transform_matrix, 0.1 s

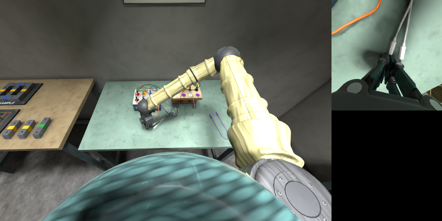R 591 -25 17, 0 0 -100, -94 -34 0, 2. Base. Head -16 53. Camera 122 -21 811, 58 -17 -80, -28 -96 0
matrix: 0.336 -0.942 0.000 0.591 -0.942 -0.336 0.000 -0.025 0.000 0.000 -1.000 0.017; gripper: 0.002
base: 0.000 0.000 0.000
head: -0.279 0.924

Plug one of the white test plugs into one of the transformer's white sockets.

matrix: 0.345 -0.939 0.000 0.589 -0.939 -0.345 0.001 -0.025 -0.001 0.000 -1.000 0.025; gripper: 0.000
head: -0.278 0.924
